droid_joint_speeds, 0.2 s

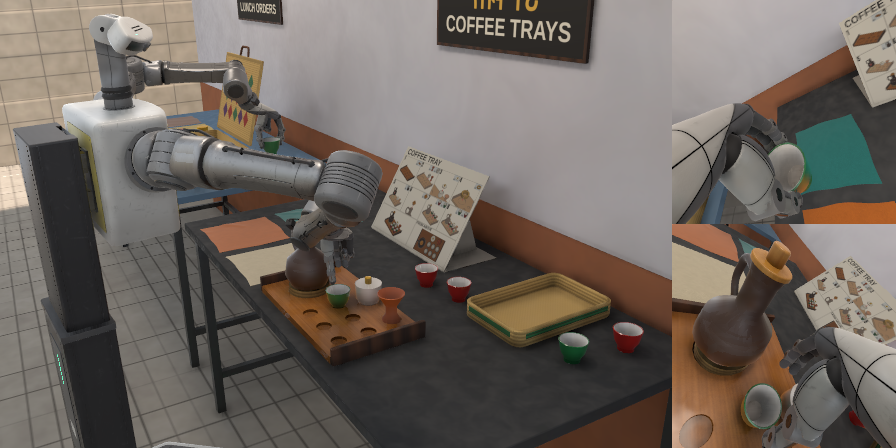R joints 61 77 -102 136 13 -38 70, 474 -209 119, 2 -1 -100, 77 64 0, 80, tips 11 3 134, 26 99 136, 7 99 136, -11 43 71. L joints 70 88 -68 97 -106 58 -134, 638 427 303, 1 0 -100, -98 -21 -1, 49, tips 13 -17 134, 25 -82 135, 7 -83 135, -11 -47 60. Torso joints 784. Base. Camera -334 -1502 828, 50 79 -36, 84 -54 -4

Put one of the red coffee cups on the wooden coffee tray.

[0.24, 0.15, 0.01, 0.11, 0.32, -0.01, -0.08, 0.18, 0.000, 0.000, 0.000, 0.000, 0.000, 0.000, 0.000, 0.000, 0.000, 0.000, 0.000, 0.000, 0.00, 0.00, 0.00, 0.00, 0.00, 0.00, 0.00, 0.67, 0.000, 0.000, 0.000, 0.000, 0.000, 0.000, 0.000, 0.000, 0.000, 0.000, 0.000, 0.000, 0.000, 0.000, 0.000, 0.00]
